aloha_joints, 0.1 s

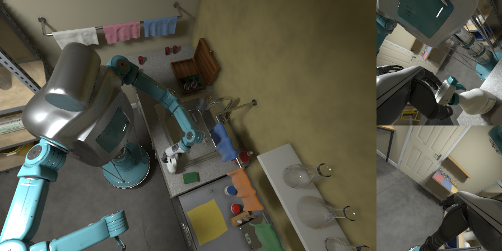R joints 115 67 -121 117 -78 115 12, 291 -402 332, 0 0 -100, -82 -58 0, 96, tips 15 -12 123, 21 106 124, 4 106 125. L joints 56 14 -49 77 87 -96 -94, 433 25 258, 17 -20 -97, 78 63 0, 55, tips 15 -12 124, 21 -82 126, 4 -82 125. Torso joints 546. Base. Camera 470 -226 1278, -3 42 -91, 91 39 15
[0.979, 0.239, -0.851, 1.349, 1.512, -1.680, -1.633, 0.58, 0.015, -0.012, 0.124, 0.021, -0.082, 0.126, 0.004, -0.082, 0.125, 2.002, 1.173, -2.104, 2.038, -1.363, 2.001, 0.214, 1.00, 0.015, -0.012, 0.123, 0.021, 0.106, 0.124, 0.004, 0.106, 0.125, 0.546, 0.000, 0.000, 0.000]

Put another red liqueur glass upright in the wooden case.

[0.992, 0.239, -0.844, 1.358, 1.520, -1.693, -1.615, 0.58, 0.015, -0.011, 0.124, 0.021, -0.082, 0.126, 0.004, -0.081, 0.125, 2.002, 1.173, -2.104, 2.038, -1.363, 2.001, 0.214, 1.00, 0.015, -0.012, 0.123, 0.021, 0.106, 0.124, 0.004, 0.106, 0.125, 0.546, 0.000, 0.000, 0.000]
